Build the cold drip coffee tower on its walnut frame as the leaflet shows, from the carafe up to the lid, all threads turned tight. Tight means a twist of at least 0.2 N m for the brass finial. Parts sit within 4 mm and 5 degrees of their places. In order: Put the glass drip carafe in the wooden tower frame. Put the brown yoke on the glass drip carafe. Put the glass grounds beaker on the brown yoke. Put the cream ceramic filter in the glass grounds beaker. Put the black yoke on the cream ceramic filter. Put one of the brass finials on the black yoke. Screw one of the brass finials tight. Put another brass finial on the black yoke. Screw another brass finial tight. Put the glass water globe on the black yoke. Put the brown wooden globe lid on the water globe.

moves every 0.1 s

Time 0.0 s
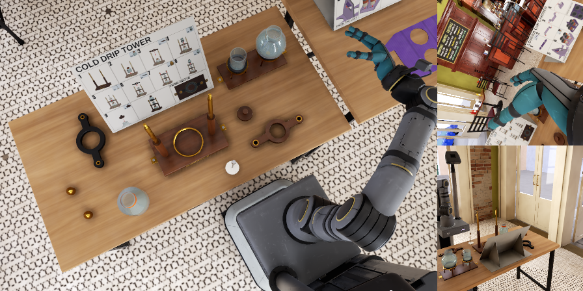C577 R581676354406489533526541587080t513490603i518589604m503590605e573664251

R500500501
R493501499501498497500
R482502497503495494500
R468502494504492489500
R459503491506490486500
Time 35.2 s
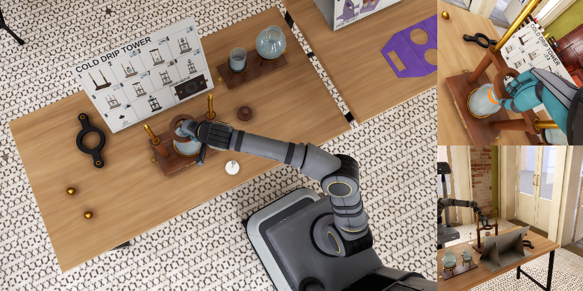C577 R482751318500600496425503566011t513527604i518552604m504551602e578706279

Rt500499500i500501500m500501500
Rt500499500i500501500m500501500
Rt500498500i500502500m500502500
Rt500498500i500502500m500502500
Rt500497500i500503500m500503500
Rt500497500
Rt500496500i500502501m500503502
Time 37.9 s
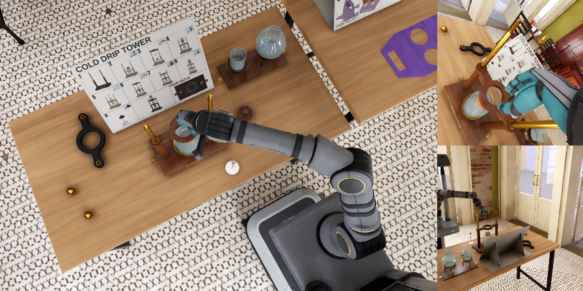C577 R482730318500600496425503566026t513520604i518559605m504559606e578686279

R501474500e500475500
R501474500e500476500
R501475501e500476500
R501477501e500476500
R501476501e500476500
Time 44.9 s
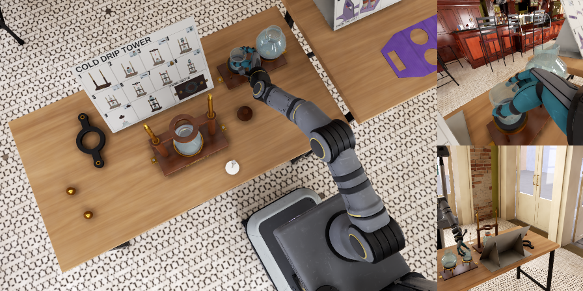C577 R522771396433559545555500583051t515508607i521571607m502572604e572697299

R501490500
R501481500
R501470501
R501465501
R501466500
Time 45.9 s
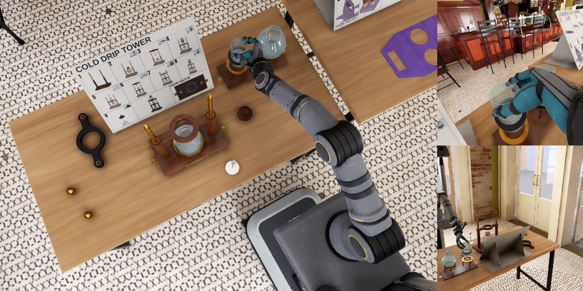C577 R522755396433559544555500583051t514508607i521571607m502572604e572686295

R499487498
R496473494
R490457487
R484449479
R478444473
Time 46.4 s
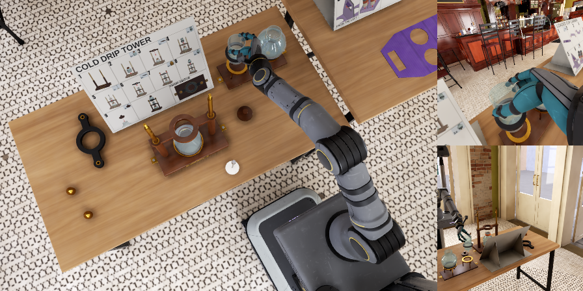C577 R518741391433559545555500583051t514508607i521571607m502572604e570679289

R475444469500501501500
R472448465
R470451462
R468455459
R467458457
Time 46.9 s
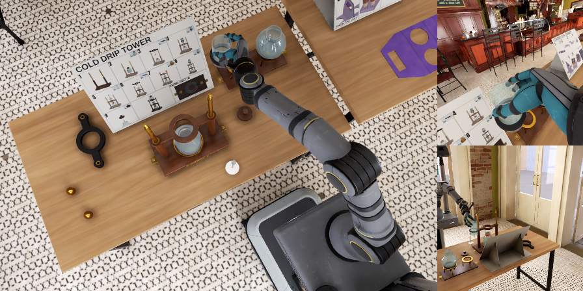C577 R506721378433558546556500583051t514508607i521571607m502572604e570666277

R465463454
R464466452
R464471450500501501500
R464475448
R465480445
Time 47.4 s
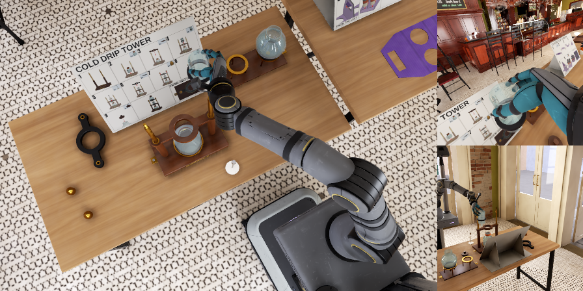C577 R489706354433558546557501582051t514508607i521571607m502572604e570661268

R467484443
R470490440
R475497440500499501500
R483515446
R492534456
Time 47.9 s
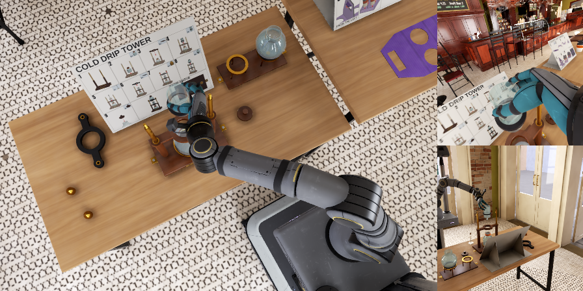C577 R477704331432557546556501583051t514508607i521571607m502572604e567660260

R498548472499499500500
R500552486
R501545496499499500500
R502535500500499500500
R502520501
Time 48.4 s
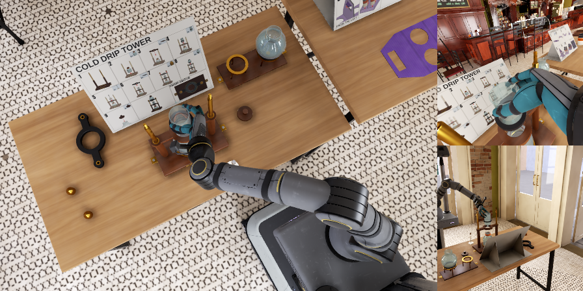C577 R477725324431558545555501583051t514508607i521571607m502572604e562663260

hold
hold
hold
R501503500
R501508500
R501510500
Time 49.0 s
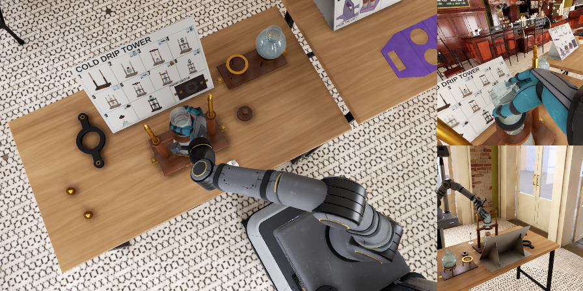C577 R477727324431558544555501583051t514508607i521571607m502572604e561664260

R501511500
R501515501
R501520501
R501520501
R501516500
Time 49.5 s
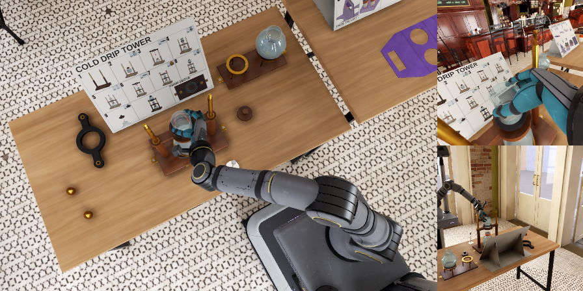C577 R477735324431558544555501583051t514508607i521571607m502572604e558666261

R501509500
hold
R501500501
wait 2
R501500501t500510500i500495500m500495499
Rt499500500i499500500m500500501
Rt500501500i500499500m500499500
Rt500501500i500499500m500499500
Ri500499500
Rm500499500
hold
Rt499503500
Ri500498500
Rt499504500
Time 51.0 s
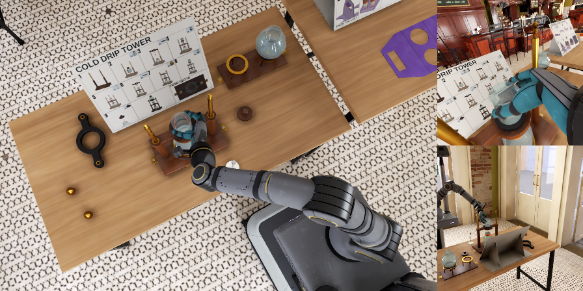C577 R477737324431558544555501583054t515506606i522572607m502572605e557667261

R506496498
R514489492t499505500m500498499
R525482485500501500500
R534477479499503499500i500498500
R542481473499505499500t500505501
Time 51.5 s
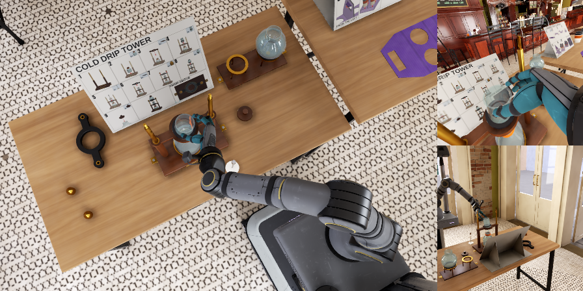C577 R483732319432558545556501583051t514508606i522572607m502571604e563662258

R548492467498508498500t501502500m500501500
R551506463498509497500t500494499i498504499m501507501
R551517462497510496500t499491498i497507499m501509501
R550524462497511496500t499491498i497508499m501508501
R548528462497511496500t499494499i498506499
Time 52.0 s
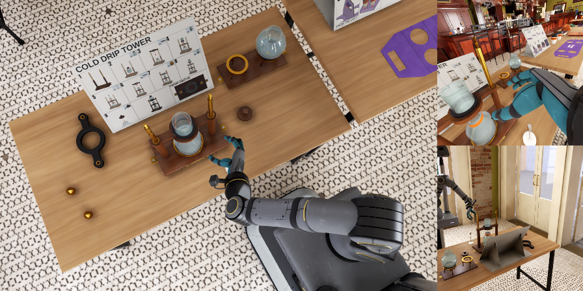C577 R507736302441562552567502574063t513502605i519577606m503579605e573654251

R546533464497511497500t499496499m501502500
R543538466497510497500
R538544472497511496500
R531550481497510496500t500499500i500501500
R520549492498509496500
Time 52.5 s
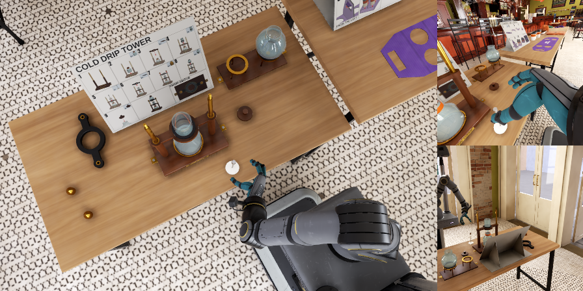C577 R522751290451566557577501564068t513499604i518579605m503580605e568657249

R508542504498507497500
R499528509
hold
R499505504
hold
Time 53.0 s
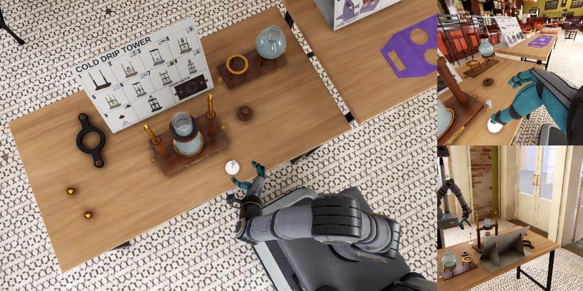C577 R524763291457568559581500559069t513499605i518580605m503580605e559664252

hold
hold
R496505505t500505500i499495500m500494500
R492512510t500511500i499489500m500488500
R488518515t500511500i500489500m500488500
R487519517t500511500i500489500m500488500
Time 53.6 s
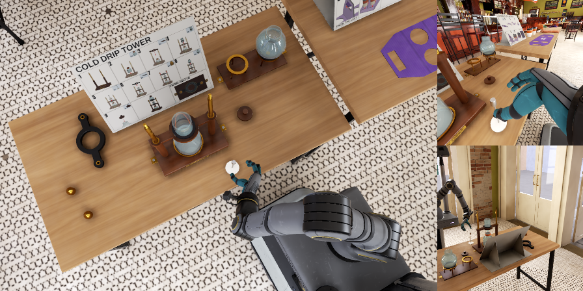C577 R521768295457568559581500559049t513508605i518570606m504569605e556667254

R488518517t500510500i500490500m500495500
R489517516t500503500i500495500m500495500
R491514514t500503500i500496500m500496500
R494511510t500499500m500500501e492510501
R497506506t500504499i500495499m500499500
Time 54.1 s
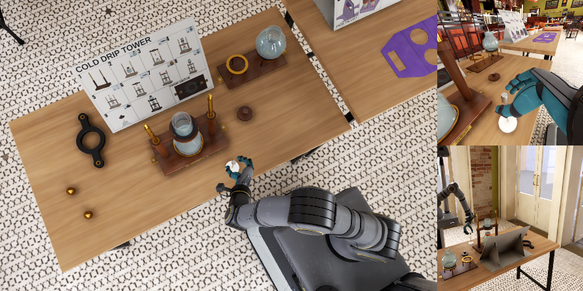C577 R517774300457568559581500559036t513514605i518562606m504563605e550673257

Rt500502500i500499500m500499500
Rt500503500i500498500
Rt500506499i500497499m500497499
Rt500501500i500501500m500499500
Rt500506500i500497500m500497500
Ri501497501m499497501
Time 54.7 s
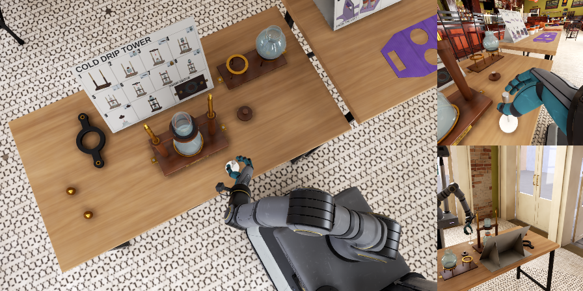C577 R516775301457568559581500559028t513519604i518559605m504561605e550674256

Rt500506500i501494499m500494498
Rt500507500i501494499m500494498
Rt501507500i500494499m500494498
Rt501507499i500494498m500495498
Rt501507499i499494498m500495499
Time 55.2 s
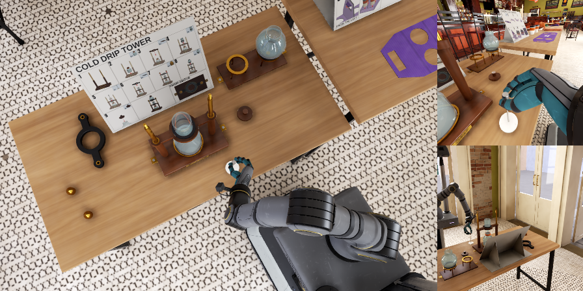C577 R516775301457568559581500559012t513528604i519552605m503554603e550674256

Rt501509498i499494498m500495499
Rt500509498i499494498m500496499
Rt499509497m500495498
Rt499510497
hold
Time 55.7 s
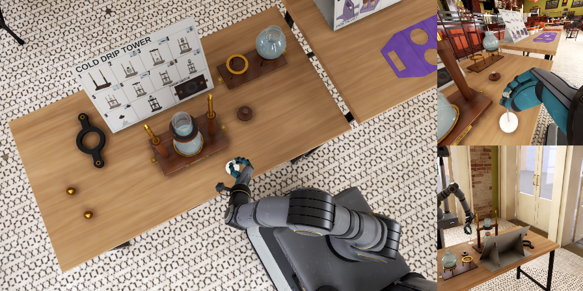C577 R516774301457568559581500559008t513529604i518551604m503550602e550674256

hold
R500492501
R500484501
R501479501
R501480500
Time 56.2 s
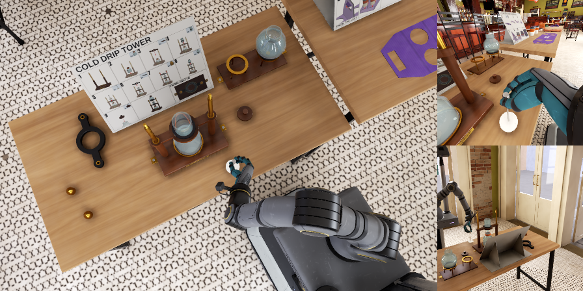C577 R516770301457568559580500559008t512529605i518551604m503550603e552671256

R501486501
R501492501
hold
hold
hold
R499488502
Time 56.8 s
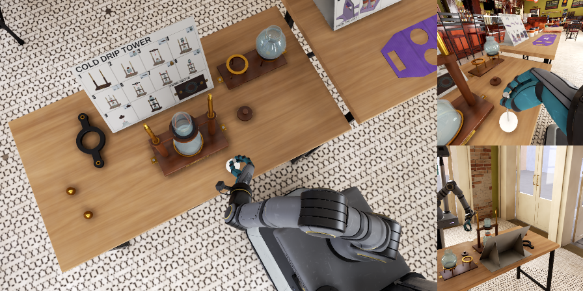C577 R516767301457568559581500559008t512529605i518551604m503550603e554668255

R497476503500499500500
R493460505499498500500
R488450508499497500500
R483443510499496501500
R481441512500495501500
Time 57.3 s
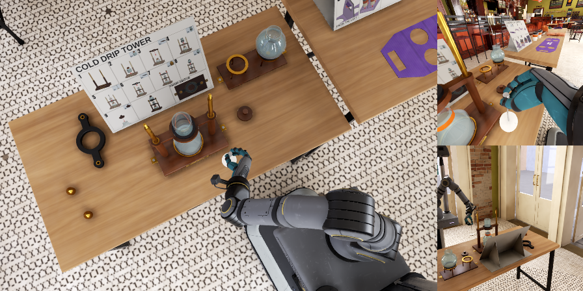C577 R512751303455569557579501562008t512529605i518550604m503550603e564660254

R481440512500495500500
R481440512499495500500
R480440512499494500500
R479440512499494500500
R478441513500493500500
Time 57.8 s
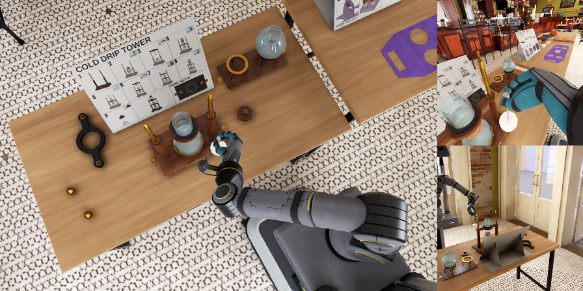C577 R502722308450570551573501569008t512529605i518550604m503550603e575654252

R477442513500493501500
R475444516500492501500
R471447518499492501500
R465453523499491500500
R460463526499491500500
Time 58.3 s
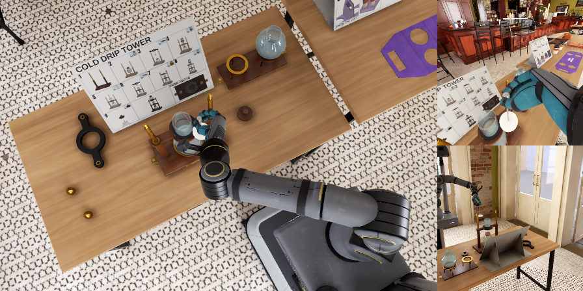C577 R489699316444570544564503577008t512529605i518550604m503550603e576654253

R459482528500491500500
R462502527500491501500
R473518520500493501500
R486523511
R496518504
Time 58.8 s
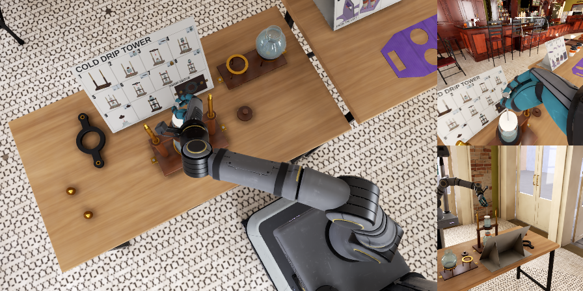C577 R477702324440570538556503583008t512529605i518550604m503550603e566660260

hold
hold
hold
hold
R501503500
R501507500
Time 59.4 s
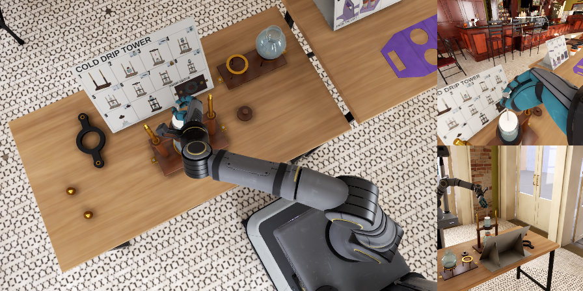C577 R477704324440570538556503583008t512529605i518550604m503550603e566660260

R501509500
R501508500
R501506501
R501505501
R501503501
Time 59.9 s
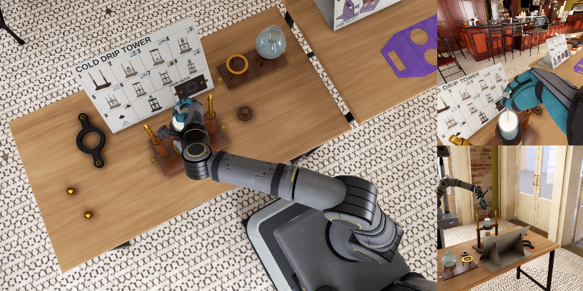C577 R477707324440570538556503583008t512529605i518550604m503550603e565661260

hold
hold
hold
R501506501
R501515501
R501527501
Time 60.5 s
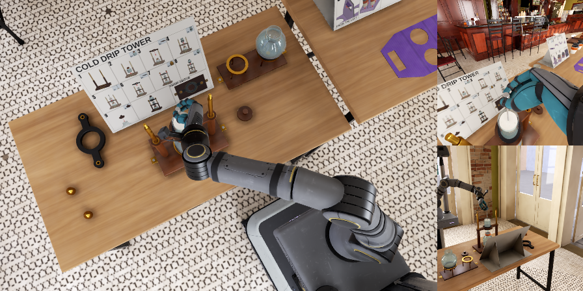C577 R477709324440570538556503583008t512529605i518550604m503550603e565661260

R501536500
R501541500
R501541500
R501535501e490508499
R501525501
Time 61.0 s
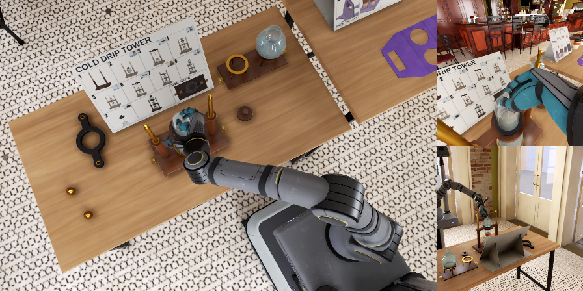C577 R477727324440570538556503583008t512529605i518550604m503550603e561664261

R501514501
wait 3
Rt500508498i500496499m500496499
Rt500503499i500499499m500499499
Rt500499500i500501500m500501500
Rt500499500i500501500m500502500
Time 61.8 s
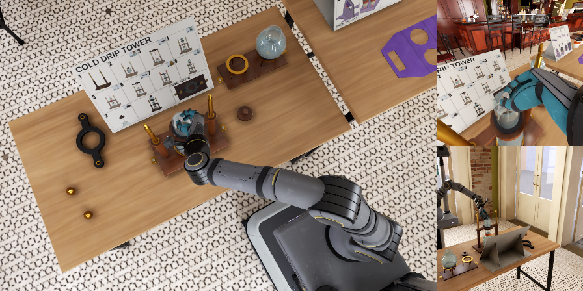C577 R476729324440570538556503583011t512528605i518552604m503551603e560665261

Rt500498500i500502500m500502500
Rt500498500i500503500m500503500
Rt500496500i500504500m500504500
Rt500496500m500502501
Rt500495500i500502501m500502502
Rm501502502
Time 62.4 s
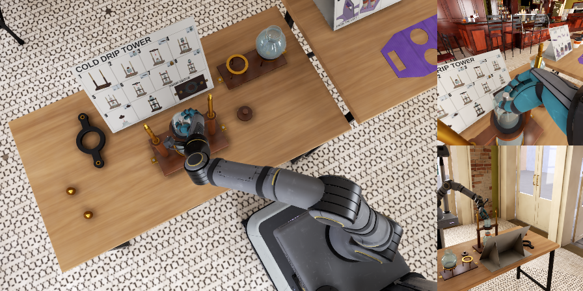C577 R477729324440570538556503583019t512523605i518556604m503555603e560665261

Ri500501501
Rm501502501
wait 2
R508492496t501495500i499505500m500505500
R516483492t501494500i499507500m500507500
R523475486
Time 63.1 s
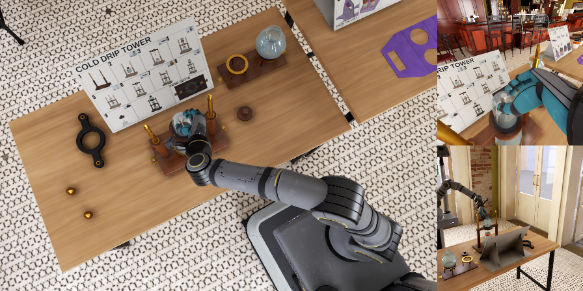C577 R478727323440570538556503583030t513518605i518560605m504560605e562663260

R527472481i500503500
R527476472
R525481463
R520489462
R514494468
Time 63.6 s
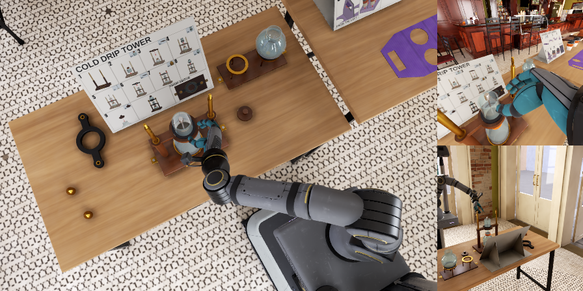C577 R489718310439570538556503583035t513516605i518563605m504564605e574654253

R508498482
hold
hold
hold
hold
B501504500
